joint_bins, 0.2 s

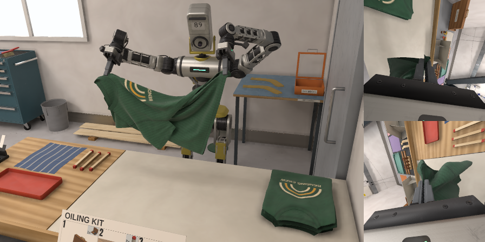R joints 122 56 -89 88 -100 87 -63, 548 -349 1321, 64 -11 -76, -77 -9 -64, 3. L joints 143 40 -114 89 -84 79 126, 539 239 1350, 64 11 -76, 76 -18 62, 6. Torso joints 488. Base. Camera 1887 499 1729, -86 -30 -40, -31 95 -4

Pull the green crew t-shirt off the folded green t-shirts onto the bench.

129 129 128 129 128 129 129 0 129 129 128 130 128 128 129 17 128 154 128 128
